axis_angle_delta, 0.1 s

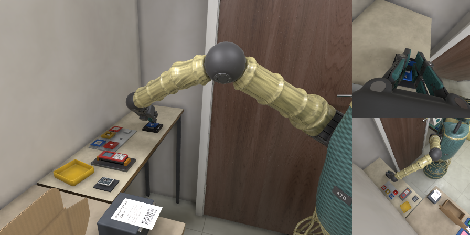R 661 -718 68, -41 -66 -63, -85 52 1, 16. Base. Camera 825 397 548, -23 -89 -39, -97 25 1

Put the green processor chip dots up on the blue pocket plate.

position: 0.0 0.0 -0.5; gripper: 1.2
base: 0.0 0.0 0.0
